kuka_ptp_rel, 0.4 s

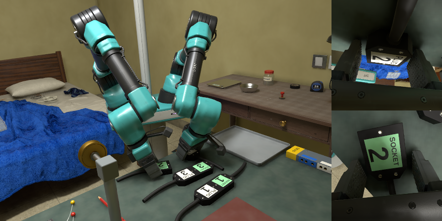R joints -5 51 91 4 35 -83, 678 -148 820, 5 39 -92, 99 -10 1, 71. L joints -19 62 78 1 65 -132, 625 -3 822, -42 -20 -89, 43 -90 0, 71. Camera 1414 -294 1283, -91 25 -34, 29 96 -7

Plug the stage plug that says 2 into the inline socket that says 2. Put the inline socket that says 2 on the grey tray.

R: PTP_REL {A1 0.00, A2 0.02, A3 -0.08, A4 0.03, A5 0.17, A6 -0.32}
R: GRIP(27.8)
L: GRIP(26.0)
